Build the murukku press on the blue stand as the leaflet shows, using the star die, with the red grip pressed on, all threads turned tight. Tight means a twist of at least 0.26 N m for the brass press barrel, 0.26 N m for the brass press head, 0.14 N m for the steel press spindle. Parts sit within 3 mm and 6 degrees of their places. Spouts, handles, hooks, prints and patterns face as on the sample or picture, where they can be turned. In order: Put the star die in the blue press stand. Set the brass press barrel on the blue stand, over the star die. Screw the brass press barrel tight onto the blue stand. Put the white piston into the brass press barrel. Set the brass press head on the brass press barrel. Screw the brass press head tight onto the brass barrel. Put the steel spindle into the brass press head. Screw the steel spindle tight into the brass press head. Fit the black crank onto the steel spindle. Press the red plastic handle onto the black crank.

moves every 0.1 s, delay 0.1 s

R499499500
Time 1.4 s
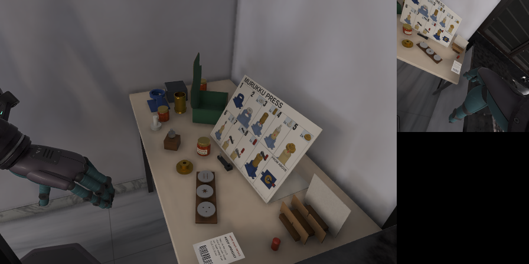C537 R447605335500600500599500516096t515488623i521606624m504606625r487607622l472604602e384484366

hold
Ri501500500r500489501l500498501
R499500500i502500500m501500500r500458494l502476507
Rm502500500r502436467l506446496
Rm502500500r503447447l507438468
Ri501500500r502475452l504460454
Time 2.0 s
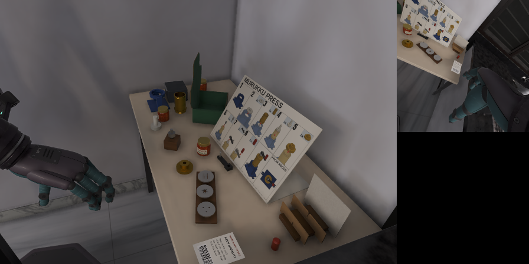C537 R447605335500600500599500516096t515488623i523605624m505606625r488565615l474579609e384484366

hold
Rl501500485
Rr500500498l501500497
Rl501500498 B503502501
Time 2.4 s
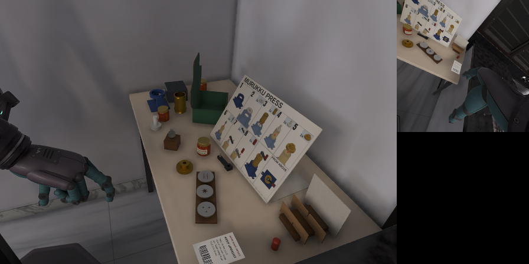C537 R447605335500600500599500516096t515488623i524605624m506606625r490540568l478539564e384484366

B510507504
Rl500500498 B521513508
Rl500500498 B532520513
B540526516
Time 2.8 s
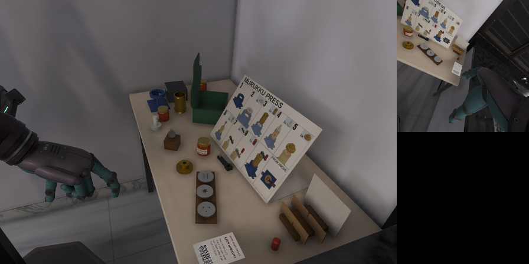C537 R449605337500600500599500517096t515488623i524605624m506606625r490540567l479539562e388484370

B546531519
B551534520
B554536522
B554536522
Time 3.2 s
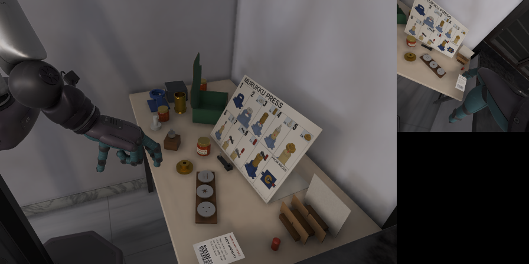C537 R470605361500600500597500523096t515488623i524605624m506606625r490540567l478539560e405484388

B552535521
B548532520
B543528518
B536523515
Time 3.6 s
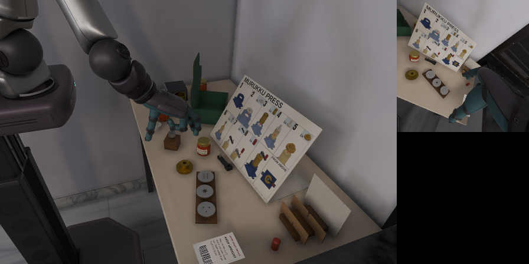C537 R491605389500600500596500529096t515488623i524605624m506606625r490540567l478539560e423484411

B527518511
B517511507
hold
hold
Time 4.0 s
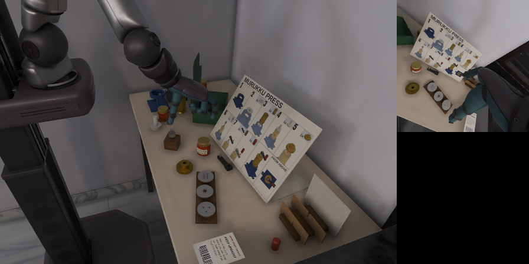C537 R501605405500600500595500532096t515488623i524605624m506606625r490540567l478539560e433484424

hold
hold
hold
hold
